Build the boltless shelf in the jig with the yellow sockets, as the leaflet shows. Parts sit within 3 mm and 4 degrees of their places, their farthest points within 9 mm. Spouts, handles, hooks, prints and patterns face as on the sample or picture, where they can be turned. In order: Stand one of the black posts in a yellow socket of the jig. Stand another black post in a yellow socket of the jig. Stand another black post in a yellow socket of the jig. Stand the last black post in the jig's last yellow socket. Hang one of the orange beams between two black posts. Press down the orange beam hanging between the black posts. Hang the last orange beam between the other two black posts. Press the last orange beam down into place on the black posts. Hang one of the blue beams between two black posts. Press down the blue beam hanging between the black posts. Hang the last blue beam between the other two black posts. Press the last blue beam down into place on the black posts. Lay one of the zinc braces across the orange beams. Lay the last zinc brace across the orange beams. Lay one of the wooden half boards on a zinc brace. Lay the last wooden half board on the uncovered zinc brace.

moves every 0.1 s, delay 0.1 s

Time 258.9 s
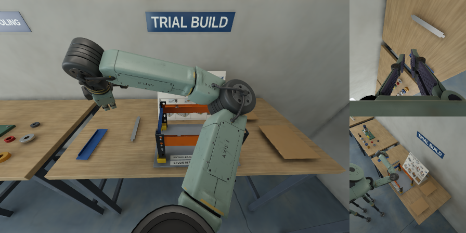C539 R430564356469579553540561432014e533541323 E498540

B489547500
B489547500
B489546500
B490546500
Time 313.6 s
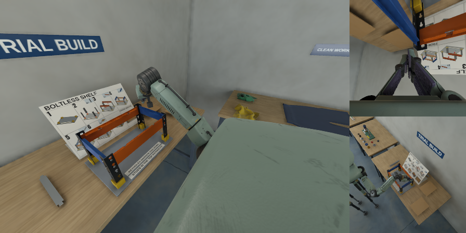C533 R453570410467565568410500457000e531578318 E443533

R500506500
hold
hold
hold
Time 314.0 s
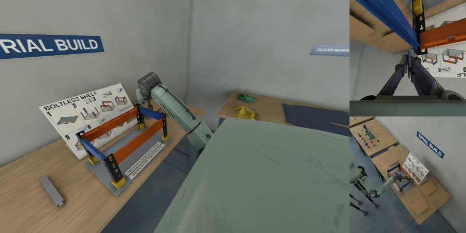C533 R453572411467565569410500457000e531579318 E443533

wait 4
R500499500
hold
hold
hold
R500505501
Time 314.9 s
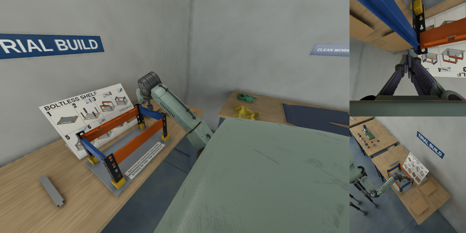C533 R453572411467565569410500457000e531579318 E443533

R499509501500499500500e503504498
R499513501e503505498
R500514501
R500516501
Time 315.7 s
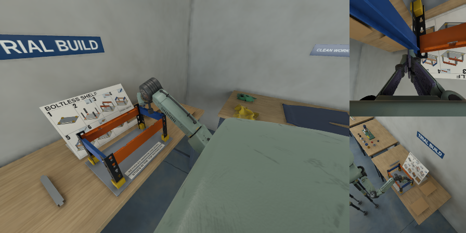C533 R453575411465562570410500456000e533583317 E443533

R500519502
hold
hold
R500518502
hold
R500517501
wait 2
R500514501
R500509501
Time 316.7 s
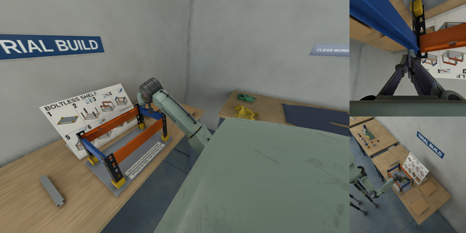C533 R453575411465562570410500456000e533583317 E443533

R500502501
R500495501
R500491501
R500490501e499491501
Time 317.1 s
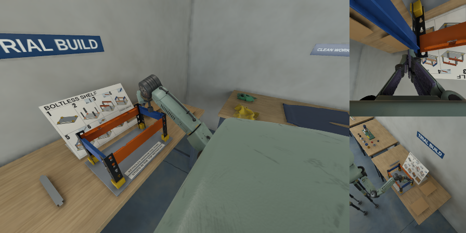C533 R453574411466564569410500456000e532581317 E443533

R500494500e500494500
Re501496499
hold
hold
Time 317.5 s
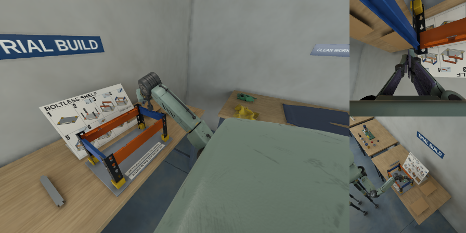C533 R453572411466565568410500456000e531579318 E443533

R500494499
R500488497
R501480492500499500500
R502476485499497500500
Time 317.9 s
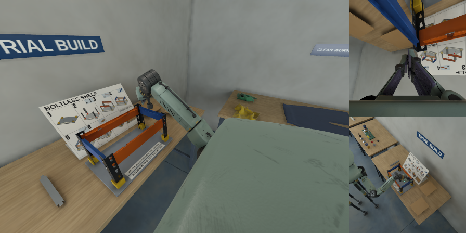C533 R453568410466565568410500455000e531577318 E443533

R504476472498494500500
R505480461497491499500e515491489
R506484452496490498500e516493488
R504487447494488498500e517495487
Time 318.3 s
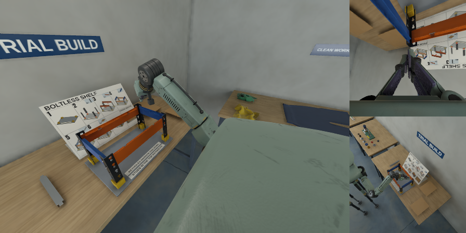C533 R454559398460567563415499447000e534573315 E443533

R501492443493487496500e514496489
R498495443493488495500e511495491
R493499442493488494500e506492494
R490501444493488493500e502491497
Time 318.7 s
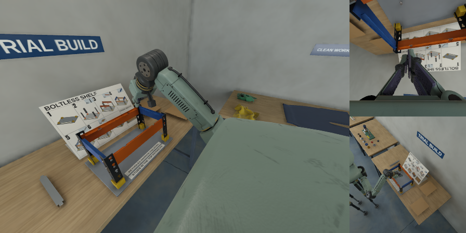C533 R454556372455575549426499433000e541571310 E443533

R487504447492489492500e498489500
R485505454493491493500e494489503
R487505466494493494500e494489503
R491504478496495496500
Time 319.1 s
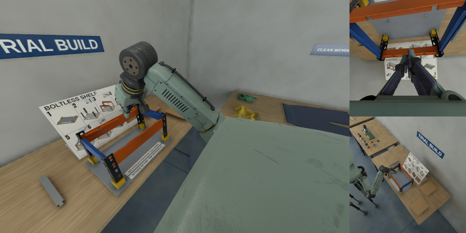C533 R448557353457583536435500424000e540566310 E443533

R495502488
R498501496499499499500
hold
hold
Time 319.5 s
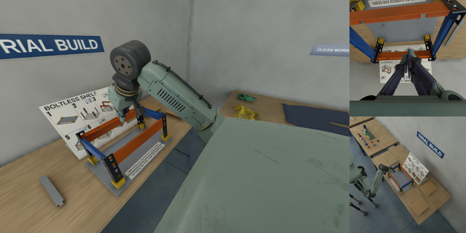C533 R447558350458584534437500422000e539565311 E443533

hold
hold
B500497500
B500493500
B500488500
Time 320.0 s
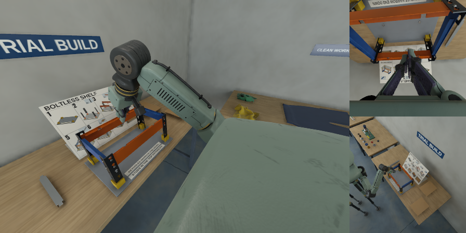C533 R447558350458584534437499422000e539565311 E443533

B500482500
B500477500
B500473500
B500469500
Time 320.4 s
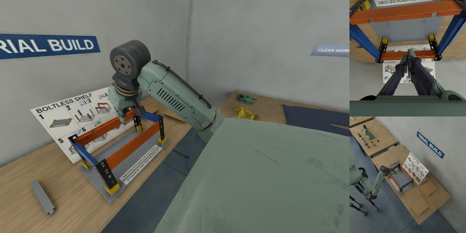C533 R447558350458584534437499422000e539565311 E443533

B500466500
B500462500
B500459500
B500457500
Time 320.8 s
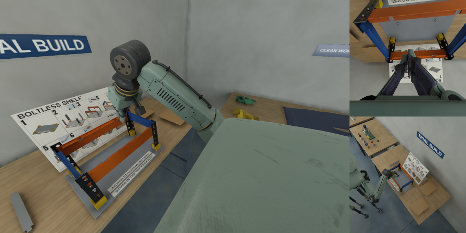C533 R447558350458584534437500422000e539565311 E443533

B500457500
R499500499 B500455500
B500454500
B500455500
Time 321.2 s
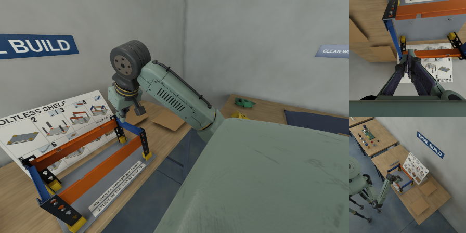C533 R447558350458584534437499422000e537565309 E443533

B500456500
B500458500
B500460500
B500463500
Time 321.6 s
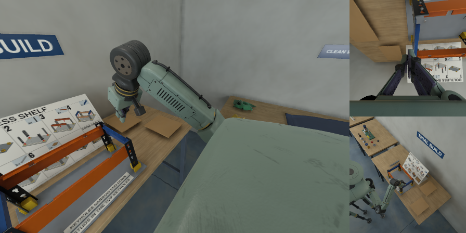C533 R447558350458584534437499422000e539565311 E443533

B500466500
B500469500
B500474500
B500478500
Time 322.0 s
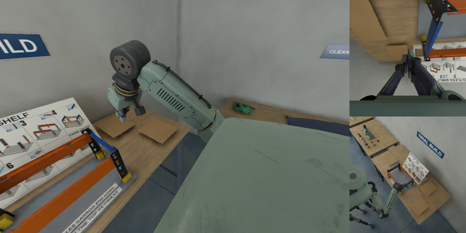C533 R447558350458584534437499422000e539565311 E443533

B500483500
B500488500
B500494500
hold
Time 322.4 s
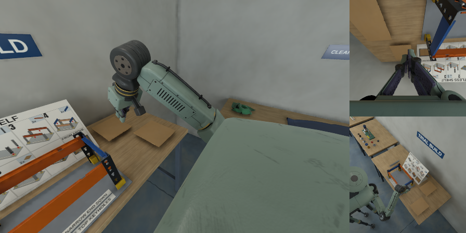C533 R447558350458584534437499422000e539565311 E443533

hold
hold
hold
E501500
E514501
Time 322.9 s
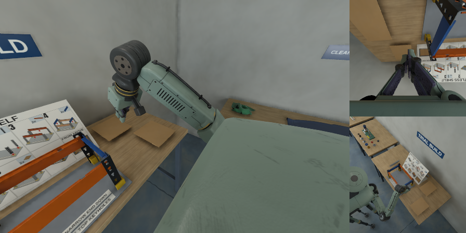C533 R447558350458584534437499422000e539565311 E443533

E541504
E576507
E609510
E632512
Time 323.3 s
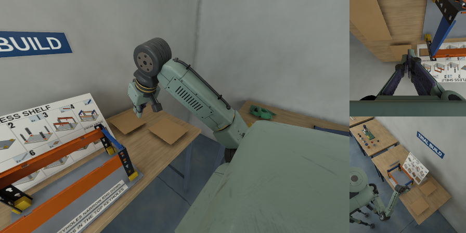C534 R469558357464584541424499435000e552565302 E453534

E638512
E629511
E606509
E571506
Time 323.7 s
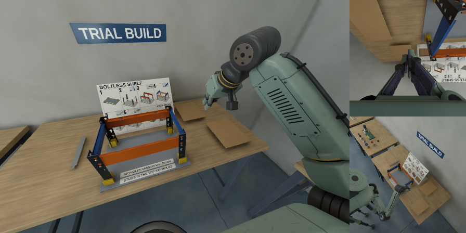C537 R539557354491584553401499485000e581564263 E485537

hold
hold
hold
hold
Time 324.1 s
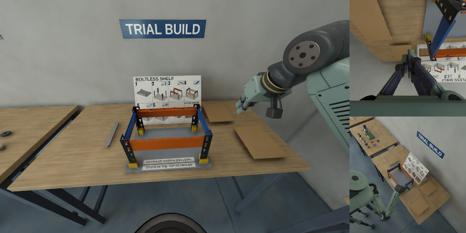C538 R560556344501584554400499503000e585564247 E496538

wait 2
R494499498
R485498496499499500500
R472498493497498500500e498487500
R462501492496498500500e494473495
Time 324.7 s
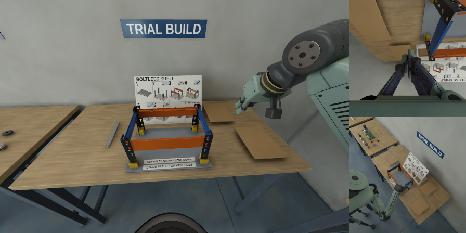C538 R558556343501584554400499503000e585563248 E496538

R456506494495497499500e494473499
R456511497494496500500e495480511
R464518503493496500500
R476522507494496500500
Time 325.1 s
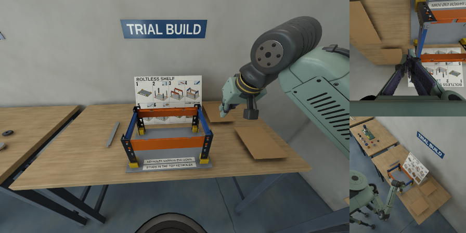C538 R539559341499588547400500498000e582553251 E496538

R487524507496497501500
R495522505498498501500
R499516502
R500510500
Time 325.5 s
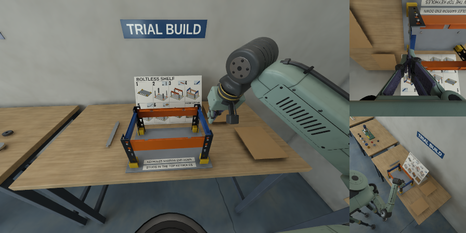C538 R534568344498591542400500495000e583556254 E496538

R500505500
hold
R500500500
hold
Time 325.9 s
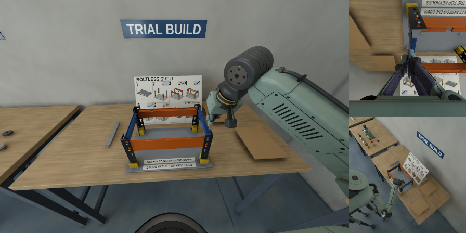C538 R534570344497591542400500495000e583557254 E496538

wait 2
R500505500e499498497
R500510499e500502496
R501513499500500499500
R501515500
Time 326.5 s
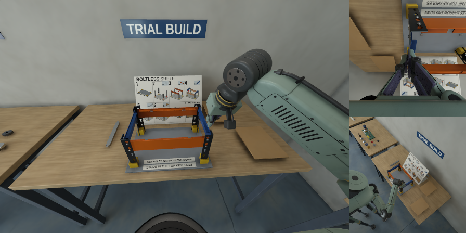C538 R534572344498591542400500495000e584557253 E496538

R501519500
R501524500
R501529500
R501533500
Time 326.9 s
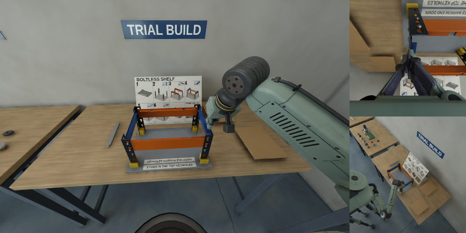C537 R534574344497590544400500495000e585560253 E496538

R501502503500500500500e500500500
R501502503
hold
hold
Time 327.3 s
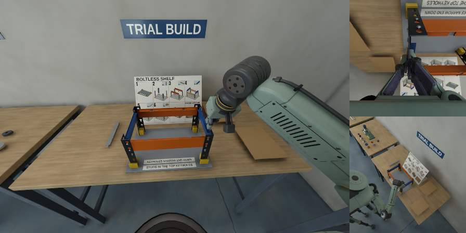C538 R534574343497590544400499495000e584560252 E496538

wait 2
R500502501
R500501501
R500500500
R500499500500500500500
R500496501
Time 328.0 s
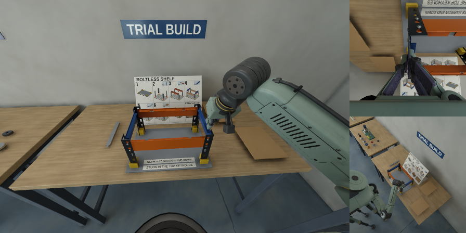C538 R534574343497590544400500495000e584560252 E496538

R500493501499500499500
R500490500
R500489500500500500500
hold
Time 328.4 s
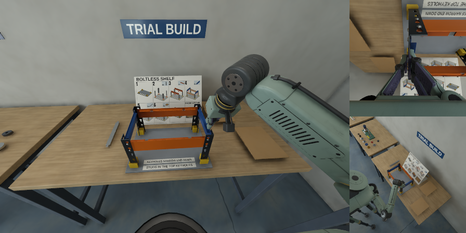C538 R534574343498591542400501495001e584558253 E496538

hold
R500490500
hold
R500487500
R500482500
R500474500
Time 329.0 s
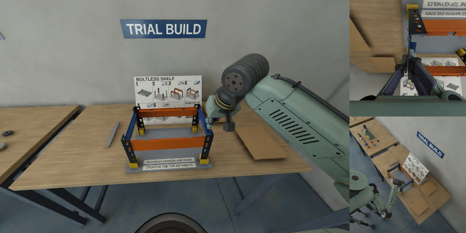C538 R534574343498591541400501495001e584558253 E496538

R501466499502500501500
R501467497
R500482500e496488501
R500490501
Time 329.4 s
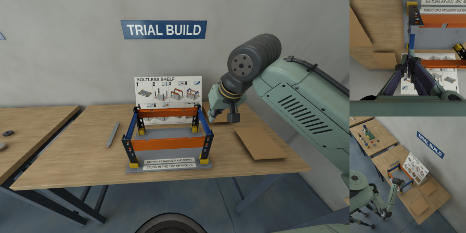C537 R534564343498590543400500495000e583554255 E496538

hold
hold
hold
hold
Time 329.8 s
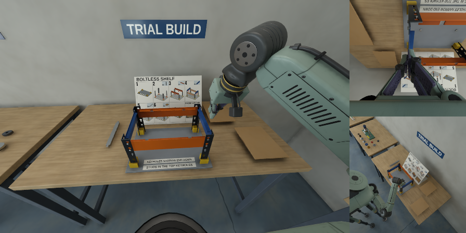C538 R534561343497590543400500495000e582551255 E496538

hold
B500501500
B501506500
B503512500
R499499500 B505519500
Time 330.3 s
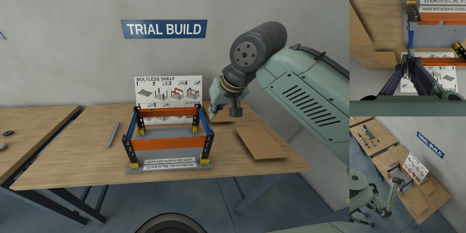C538 R534561343497590543400500495000e582551255 E496538

B506524500
B507530500
B508534500
B509537500
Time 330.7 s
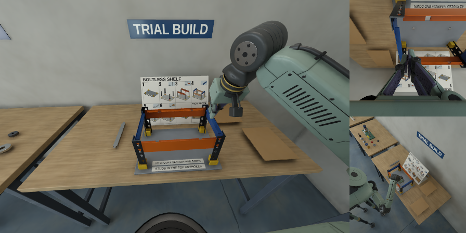C538 R534560343497590543400500495000e582551255 E496538

B510540500
B511543500
B511543500
B510542500
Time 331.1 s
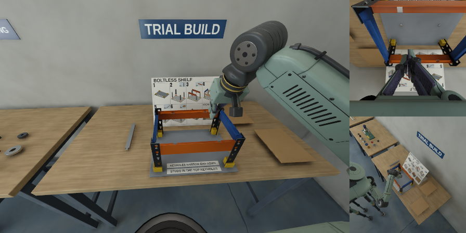C538 R534560343498590543400500495000e584551254 E496538

B510542500
B510540500
B509538500
B508533500
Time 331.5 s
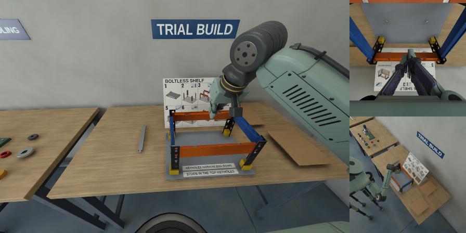C538 R534560343498590543400500495000e582551254 E496538

B507529500
B506524500
B504518500
B503511500
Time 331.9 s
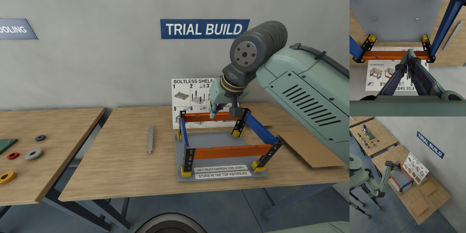C538 R534560343498590543400500495000e582551254 E496538

B501505500
hold
hold
hold
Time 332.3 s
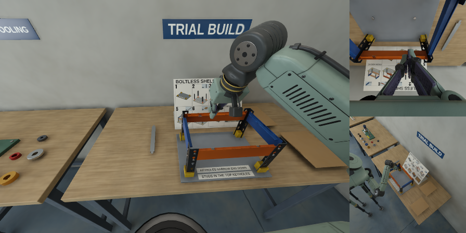C538 R534560343498590543400500495000e582551255 E496538

hold
E499500
E483500
E455500
E423501
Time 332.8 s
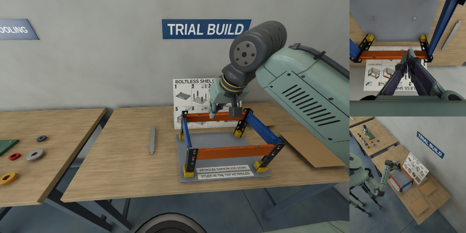C538 R533560344497590543400500493000e582551256 E495538

E403501
E403501
E424500
hold
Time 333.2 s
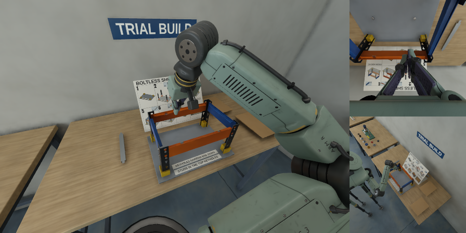C538 R494560350483590539408500460000e569551283 E476538

hold
hold
hold
hold
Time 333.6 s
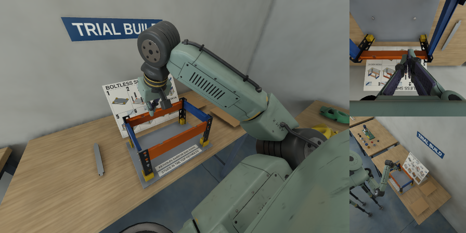C538 R476560348477590536415500447000e561551294 E467538

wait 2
R508501502500501498500
R518503505500502495500
R531505508499502491500
R542507511499503488500e507493484
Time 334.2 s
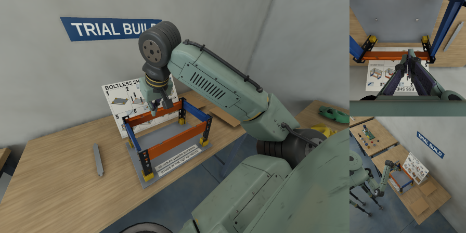C538 R480561349482591536415504448000e562551292 E467538

R550507514499503485500e507480473
R555507515499503482500e505477473
R556505517499503480500e500480482
R556504519499503478500e497486492
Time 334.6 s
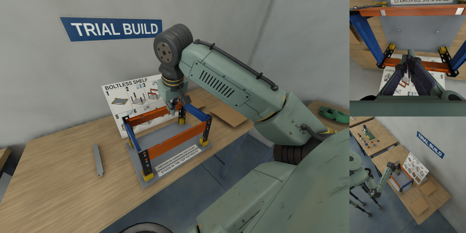C538 R501564354504594535416522451000e564544282 E467538

R553502521498504477500e494490502
R550501521498504477500e493495509
R540503518498504481500e495498509
R530508514499503485500e497502508
